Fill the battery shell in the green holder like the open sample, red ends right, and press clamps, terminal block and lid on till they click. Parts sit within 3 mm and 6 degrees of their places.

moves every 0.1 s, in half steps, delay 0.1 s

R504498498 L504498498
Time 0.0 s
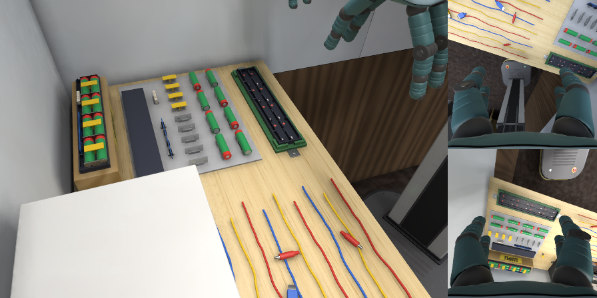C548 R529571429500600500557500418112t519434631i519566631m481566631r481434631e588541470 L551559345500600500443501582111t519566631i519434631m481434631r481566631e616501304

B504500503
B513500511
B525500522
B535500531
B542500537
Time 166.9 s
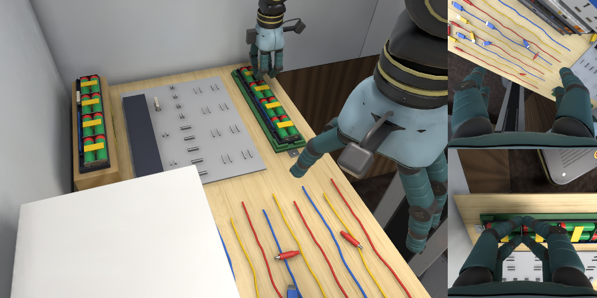C548 R528627434500600500529500404000t518495631i519508631m481506631r481493631e600547445 L537572303500600500427501569111t519566631i519434631m481434631r481566631e609515276

R510504467
R504510490
R504512498
R504516500
R504518500
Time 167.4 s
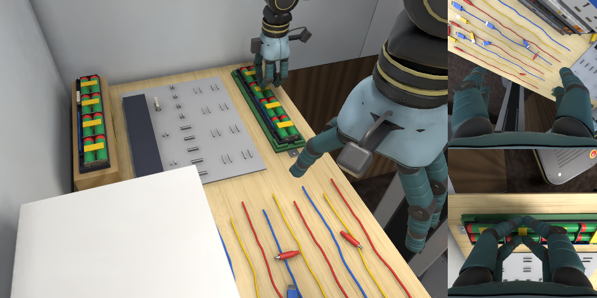C548 R530628428500600500529500404000t518495631i519508631m481505630r481492631e601548443 L537572303500600500427501569111t519566631i519434631m481434631r481566631e608515276

R503524501
R503528503
hold
hold
R502516504
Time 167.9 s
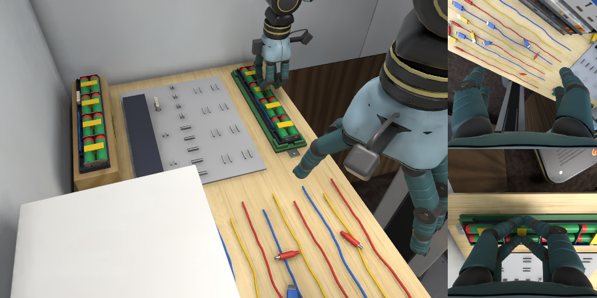C548 R530629428498600500529500404000t518495631i519508631m481505629r481491631e602548442 L538572302500600500427500569111t519566631i519434631m481434631r481566631e608515277

R502506504
R502496504
R506488498
R513486469
R523488436e513510479
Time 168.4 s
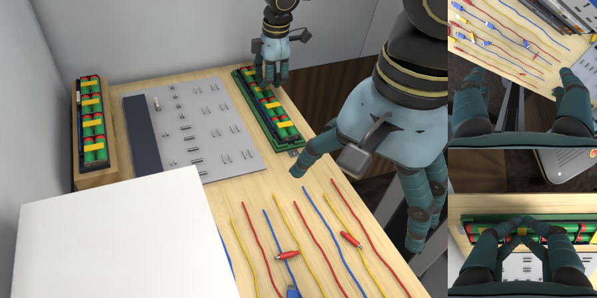C548 R531627427500600500529500404000t518495631i519508631m481506631r481493631e602548443 L536572303501600500427501569111t519566631i519434631m481434631r481566631e608515277

R530492416e515516470
R531494413
R522500439
R512504467
R504510490
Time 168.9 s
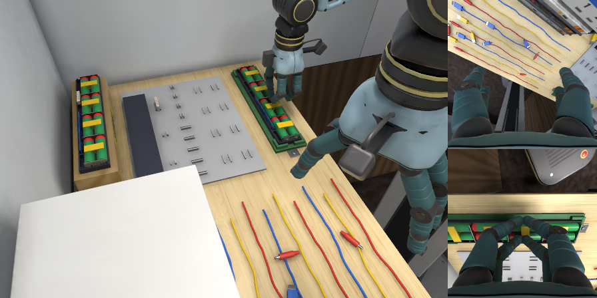C548 R535627412500600500529500404000t518495631i519508631m481506631r481493631e605551437 L537572303500600500427501569111t519566631i519434631m481434631r481566631e608515277

R502512499
R503516501
R503518501
R503524501
R503526501m500499500
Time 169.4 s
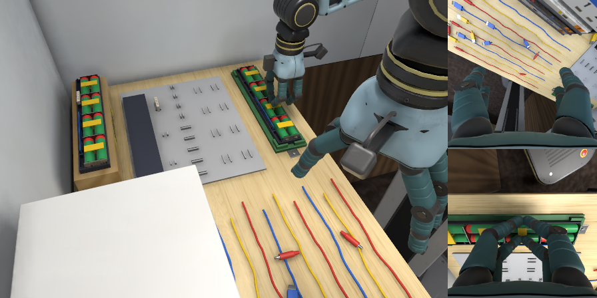C548 R535628411499600500529500404000t518495631i519508631m481505630r481492631e604551437 L537572303500600500427500569111t519566631i519434631m481434631r481566631e608515277

R503526501
R502524504r500505499
R502514504
R501506502
R501496502
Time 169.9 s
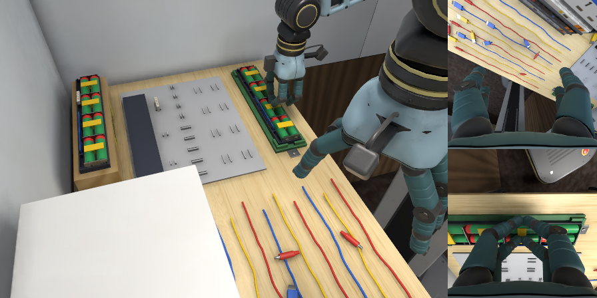C548 R535629411498600500529500404000t518495631i519508631m481505629r481492631e604551437 L537572303500600500427500569111t519566631i519434631m481434631r481566631e608515277

R505488496
R513486469
R523486436e509512475
R531492415e510518463
R531496413
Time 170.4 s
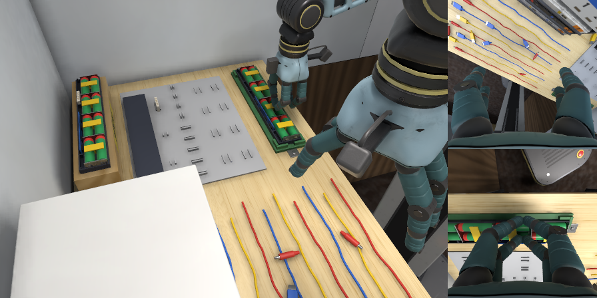C548 R538626402500600500529500404000t518495631i519508631m481506631r481493631e606553434 L537572303500600500427501569111t519566631i519434631m481434631r481566631e609515276

R520500439
R513504469
R506508489
R504512498
R503516501
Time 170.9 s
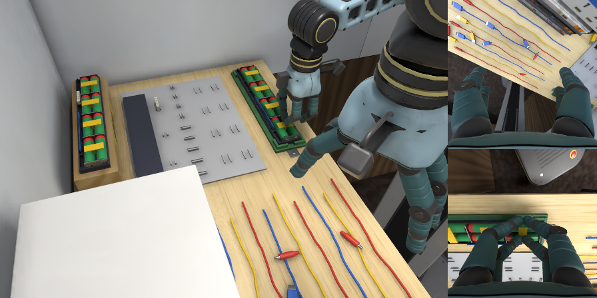C548 R541628394500600500529500404000t518495631i519508631m481506631r481493631e606555430 L537572303500600500427501569111t519566631i519434631m481434631r481566631e608515277

R503520501
R503524501
R502528499
hold
hold
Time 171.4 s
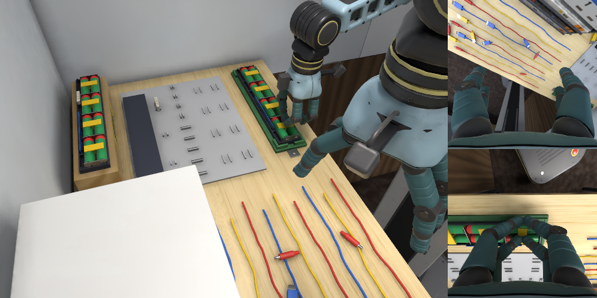C548 R541628394498600500529500404000t518495631i519508631m481506630r481493630e606555430 L538572303500600500427500569111t519566631i519434631m481434631r481566631e608515277

R501526502m500498500
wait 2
R501516502
R501506502
R500496500
R500488500
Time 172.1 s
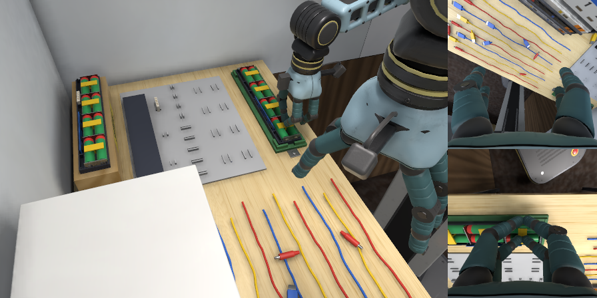C548 R541628394499600500529500404000t518495631i519508631m481506630r481493630e606555431 L537572303500600500427500569111t519566631i519434631m481434631r481566631e608515277

R500478500
R499474503t500502499
R487480505501500502500t500495500i500504500m500504500r500497500
R463492511500500504500t500482501i500516501m500516501r500484501e480512498
R427498518499500507500t500474500i500524500m500524500r500476500e455524497
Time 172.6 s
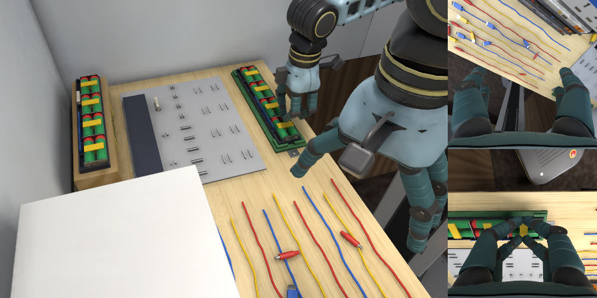C548 R538624395499600500529500404006t518489631i519512631m481510631r481490631e604555431 L537572303500600500427501569111t519566631i519434631m481434631r481566631e608515276

R396502527496500510500t500478500i500521500m500522500r500478500e435530499
R366500533495500513500r500486499e412532503
R347498539495500515500i500506499e399530502
R335498542496500517500t500499500e386524498
R331498543494500518500e381518496
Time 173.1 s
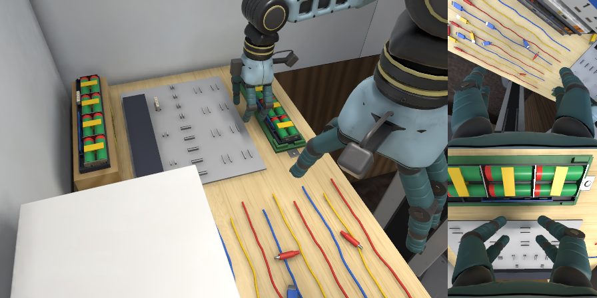C548 R508625402491599496529499404048t518468631i519532631m481532631r481468631e585562431 L537572303500600500427501569111t519566631i519434631m481434631r481566631e608515276

R333496542495500519500e381508492
R340496542497500519500e384500488
R353496538496500517500e392492485
R367496535496502517500i500499500e400488484
R388498528497502514500e414486482
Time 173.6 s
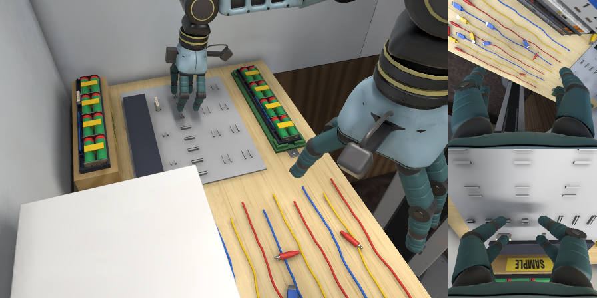C548 R473625411479598492529499404049t518468631i519533631m481532631r481468631e560562429 L537572303500600500427501569111t519566631i519434631m481434631r481566631e609515276

R408502524498500512500
R432504518499500509500
R452506514
R471506508500500506500
R486504504
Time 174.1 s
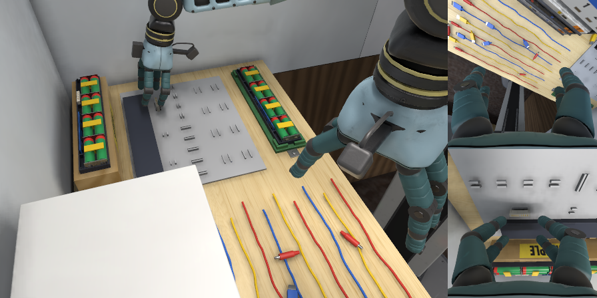C548 R457626415474596491529499404048t518468631i519532631m481532631r481468631e547559426 L537572303500600500427501569111t519566631i519434631m481434631r481566631e609515276

R496502502
R501502502
hold
hold
hold
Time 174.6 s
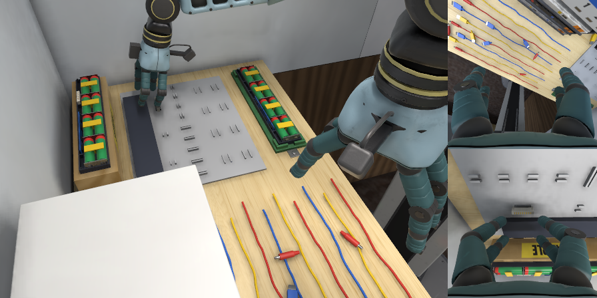C548 R456627415473596492529500404048t518468631i519532631m481532631r481468631e547559426 L537572303500600500427501569111t519566631i519434631m481434631r481566631e609515276

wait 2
R504508498
R504518498
R504524498
R504522500
R504514500
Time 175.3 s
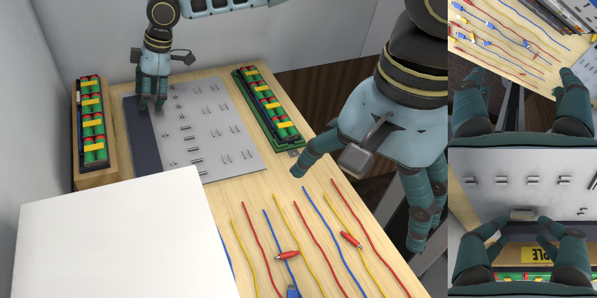C548 R456631415473596491529500404048t518468631i519532631m481532631r481468631e546559425 L537572303500600500427501569111t519566631i519434631m481434631r481566631e609515276

R504508500t500505500i500495500m500495500r500505500
hold
Rt500505500i500495500m500495500r500505500
Rt500505500i500495500m500495500r500505500
Rt500502500i500498500m500498500r500502500
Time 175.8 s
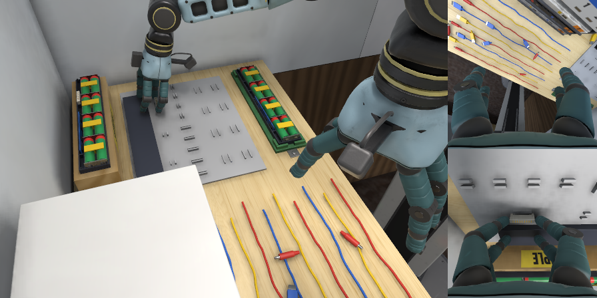C548 R457632415473596492529500404037t518473631i519527631m481527631r481473631e546559424 L537572303500600500427501569111t519566631i519434631m481434631r481566631e609515276

Rt500506498i500492498m500492498r500508498
Rt500510497i500485496m500486496r500514496
Rt500513496i500479494m500481494r500519494
hold
R503492501t500513497m500491497
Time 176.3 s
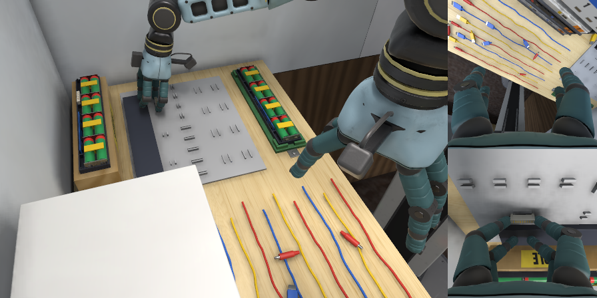C548 R457632415473596492529500404033t518476631i519525631m481510626r481490626e546559424 L537572303500600500427501569111t519566631i519434631m481434631r481566631e609515276

R503486501t500510498i500484496m500501501r500499501
R503474501t500508499i500488497m500507503r500494503
R507466501499500498500t500506499i500490498m500509504r500491504
R527464508500500496500t500504499i500492498m500509503r500491503
R556468515501500491500t500504499i500494499m500507502r500493502
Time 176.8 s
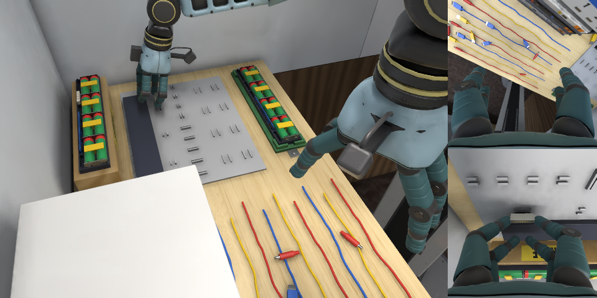C548 R457628415473596491529500404034t518476631i519526631m481514629r481486629e547559426 L537572303500600500427501569111t519566631i519434631m481434631r481566631e609515276

R597478529502500484500t500503499i500495499m500506501r500494501
R632484540502500480500e590508542
R655490547502500475500t500503500i500496499m500503501r500497501e607504542
R665496552502500475500t500505499i500492498m500498500r500501500
R657502548502500475500t500508498i500486496m500493498r500507498
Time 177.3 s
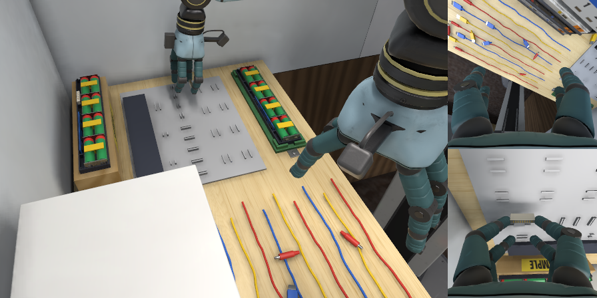C548 R485623424487599493529497404035t518475631i519526631m481521630r481480630e568560436 L537572303501600500427501569111t519566631i519434631m481434631r481566631e609515276

R643508546502500475500i500487497
R618512537502500480500i500489498m500496499r500504499
R592514528502500484500t500505499i500491498m500501500r500499500
R562514517500500489500t500504499i500492498m500504501r500496501
R536510509t500503500i500493499m500505502r500495502
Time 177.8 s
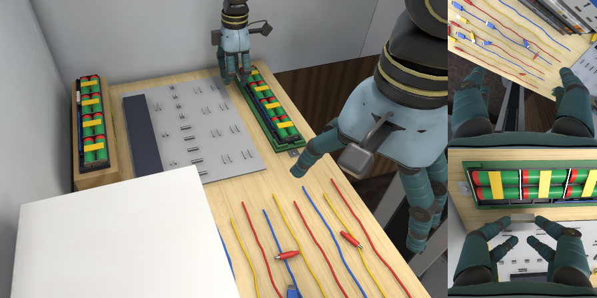C548 R510626431501600494528495404034t518476631i519526631m481516629r481484629e585556440 L537572303500600500427501569111t519566631i519434631m481434631r481566631e609515276

R517506504i500494499m500505502r500495502
R507504501r500497501
Ri500495499r500498500
Rt500503499m500502500r500498500
Ri500496499
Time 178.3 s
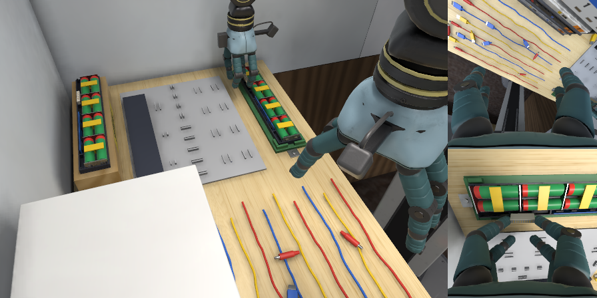C548 R512627432502600494528494404035t518475632i519526631m481521631r481479630e586556441 L537572303500600500427501569111t519566631i519434631m481434631r481566631e609515276

hold
Rt500504499i500494499m500499500r500501500
Rt500506499i500489498m500495499r500505499
Rt500508498i500487497m500493498r500507498
Rt500507498i500488497
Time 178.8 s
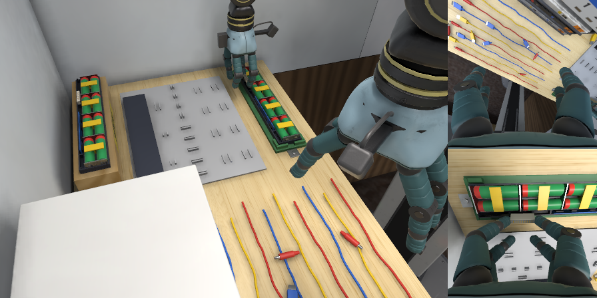C548 R512627432502600494528494404034t518475631i519526631m481518630r481482630e586556441 L537572303500600500427501569111t519566631i519434631m481434631r481566631e609515276

Rt500506499i500491498m500499500r500501500
R503500501502502499500t500504499i500493498m500503501r500497501
R503506501503502497500i500494498m500504501r500495501
R500512500506502493500t500503500i500495499m500504501
R500512500m500503501r500497501
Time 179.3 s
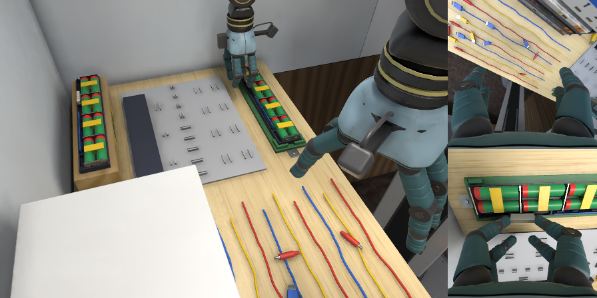C548 R512628432504600496527495404035t518475631i519526631m481519630r481481630e584556440 L537572303500600500427501569111t519566631i519434631m481434631r481566631e609515276

R502510499i500494499
R500504500t500504499i500493499m500500499r500500501
R498502501501500502500i500494499m500501500
R501498502497500514500t500503499i500495499r500499500
R508498503496500528500e554498488
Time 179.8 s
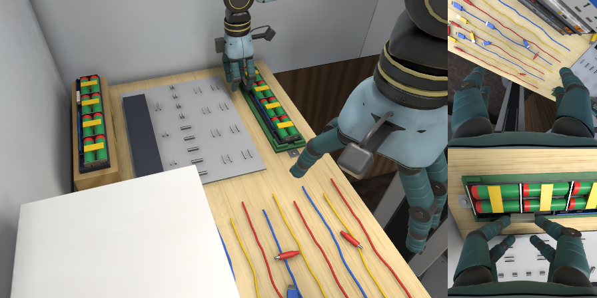C548 R511630432503600497527496404035t518475631i519526631m481521630r481480631e584557440 L537572303500600500427501569111t519566631i519434631m481434631r481566631e609515276

R514496503497498538500i500496499m500501500
R518496501498498542500i500495499
R513498501501500532500t500504499i500493498m500499499r500502499
R509498501t500505499i500491498m500497499r500504499
R504500500t500506499i500489498m500495499r500505499
